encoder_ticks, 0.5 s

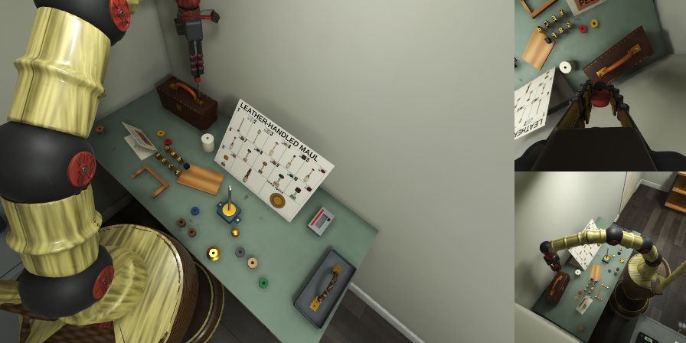R joints -3 34 19 57 0 70 -123, 768 37 306, 0 1 -100, 81 58 0, 31. Torso joints 234. Base. Camera 54 -276 886, 50 0 -87, 20 -97 12
2018,2436,2265,2695,2053,2841,645,31,234,0,0,2048

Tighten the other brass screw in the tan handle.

2019,2441,2268,2696,2053,2832,912,21,234,0,0,2048
